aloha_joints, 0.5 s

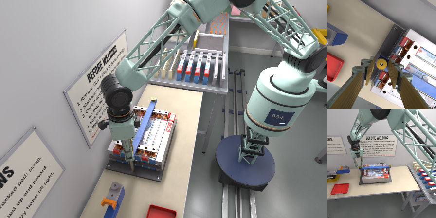R joints 51 53 77 0 50 -164, 620 -728 182, 0 0 -100, -92 -39 0, 40. Torso joints 224. Camera 1043 -472 904, -70 -17 -70, -24 97 0
[0.890, 0.926, 1.338, 0.002, 0.876, -2.860, 0.22, 0.224]

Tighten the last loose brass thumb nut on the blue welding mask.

[0.890, 0.927, 1.338, 0.002, 0.876, -2.922, 0.00, 0.224]
